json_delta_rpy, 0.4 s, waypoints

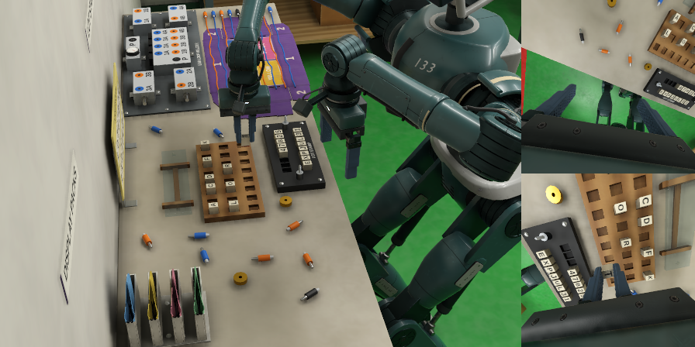R 454 -120 93, 1 -1 -100, 98 -18 1, 19. L 360 187 239, 0 0 -100, 0 -100 0, 110. Base. Camera 830 1209 1083, -23 -75 -62, -95 31 -2

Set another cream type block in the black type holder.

{"right": {"position": {"x": -81.0, "y": 22.5, "z": -16.8}, "rotation": {"roll": 0.1, "pitch": 0.3, "yaw": 0.0}, "grip": 0.00}, "left": {"position": {"x": 0.0, "y": 0.1, "z": -0.1}}, "base": {"forward": -0.2, "left": -0.1, "turn_left": 0.0}}
